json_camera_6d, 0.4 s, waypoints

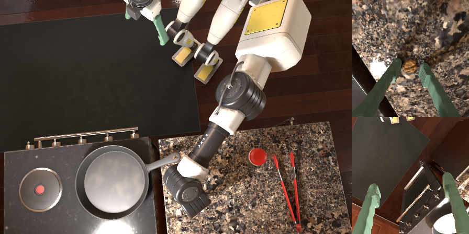R -88 -277 915, 0 19 98, 78 62 -12, 124. L 47 289 1076, -1 23 97, 92 38 -8, 36. Camera 2043, -1 -19 -98
{"right": {"position": [-0.088, -0.277, 0.915], "rotation": [0.629, -0.763, 0.146, 0.777, 0.617, -0.124], "gripper": 0.124}, "left": {"position": [0.047, 0.289, 1.076], "rotation": [0.391, -0.895, 0.215, 0.921, 0.383, -0.079], "gripper": 0.036}}

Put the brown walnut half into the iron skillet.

{"right": {"position": [-0.088, -0.277, 0.915], "rotation": [0.629, -0.764, 0.145, 0.777, 0.617, -0.124], "gripper": 0.124}, "left": {"position": [0.047, 0.291, 1.090], "rotation": [0.389, -0.895, 0.219, 0.921, 0.381, -0.079], "gripper": 0.036}}
